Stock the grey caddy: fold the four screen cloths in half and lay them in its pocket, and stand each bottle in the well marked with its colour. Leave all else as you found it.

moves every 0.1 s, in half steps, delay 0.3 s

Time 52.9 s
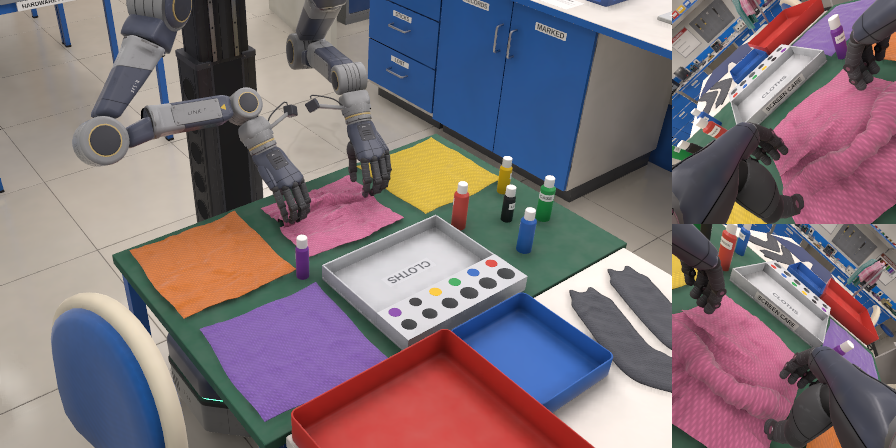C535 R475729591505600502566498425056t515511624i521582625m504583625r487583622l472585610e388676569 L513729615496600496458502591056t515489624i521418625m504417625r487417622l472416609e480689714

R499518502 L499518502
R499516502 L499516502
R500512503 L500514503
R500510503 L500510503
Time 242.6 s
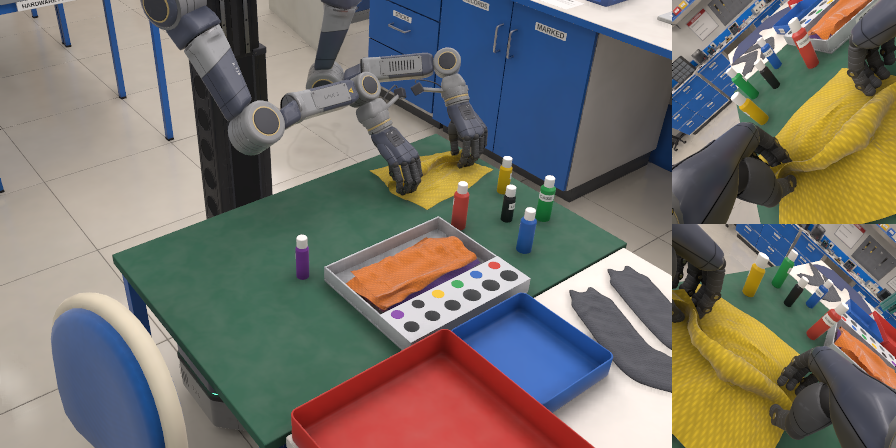C535 R538735628505600502570498429033t515524624i521572625m504572625r487573622l472575609e459681593 L575735653497600496452503588007t515464624i521442625m504442625r488448621l472446609e492699687

Rt500498500m500501500r500497500l500497500
Rt500505500i500498500m500499500r500494500l500494500
Rt501512499i500495500m500497500
Rt501516497i500493499m500496499
R498502499t501514497i500494499m500496499r500498500l500498500
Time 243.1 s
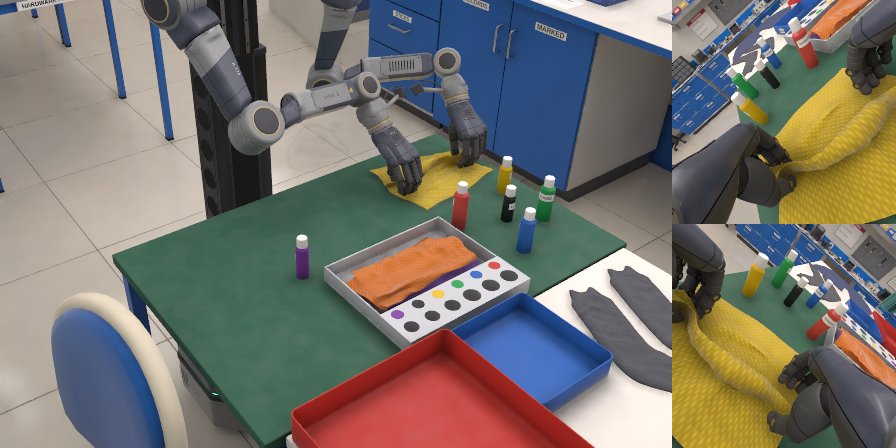C535 R538735628505600502570498429037t515521624i521573625m504574625r487572622l472573609e459681593 L575735653497600496452503588007t515464624i521442625m504442625r488448621l472446609e492699687

Ri500495499m500495499r500497500l500497500
Rt500500501i500499500m500497500r500497500
Rt500499501i500499500m500497500r500497500l501497500
Rt500500501i500499500m500497500r500497500l501497500
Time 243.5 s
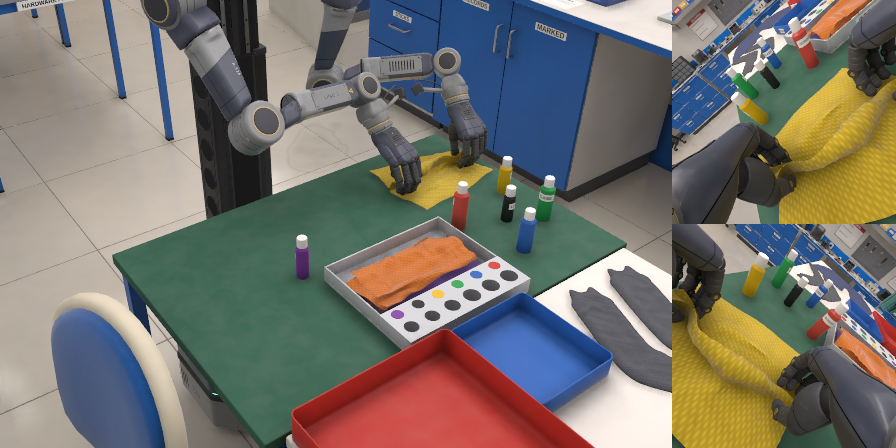C535 R538735628505600502570498429016t516537621i521566624m504569624r487568622l472569609e459681593 L575735653497600496452503588007t515464624i521442625m504442625r488448621l472446609e492699687

Rt500502500i500498500
Rt500506499i500496500m500496500r500498500l500498500
Rt500506498m500496499r500498500l500498500
Rt500506498i500496499m500495499r500497500l500498500
